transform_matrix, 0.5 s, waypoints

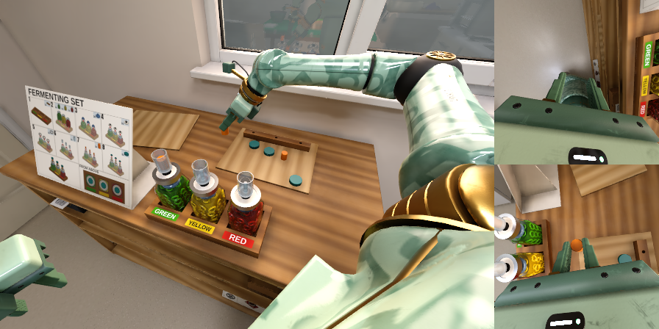R 566 -323 194, 49 34 -80, 57 -82 0, 22. L 403 149 168, 17 2 -98, 9 -100 0, 40. Base. Head -40 45. Camera 142 -52 520, 54 -45 -71, -64 -77 0
right matrix: 0.660 0.569 0.491 0.566 0.454 -0.823 0.342 -0.323 0.599 -0.003 -0.801 0.194; gripper: 0.022
left matrix: 0.981 0.091 0.173 0.403 0.089 -0.996 0.016 0.149 0.174 0.000 -0.985 0.168; gripper: 0.040
base: 0.000 0.000 0.000
head: -0.697 0.787

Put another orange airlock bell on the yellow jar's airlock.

right matrix: 0.344 0.907 0.243 0.480 0.723 -0.421 0.548 -0.215 0.599 -0.013 -0.801 0.254; gripper: 0.019
